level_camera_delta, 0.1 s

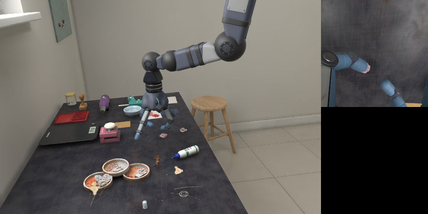R -41 456 948, 0 100 -1, -82 1 58, 36, tips 0 -26 132, 115 0 129, 0 26 133, -115 0 129. Base. Camera 1255, -2 36 93, 100 6 0

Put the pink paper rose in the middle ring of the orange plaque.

R519500522500487500501t500500500i500500500m500501500r500500500
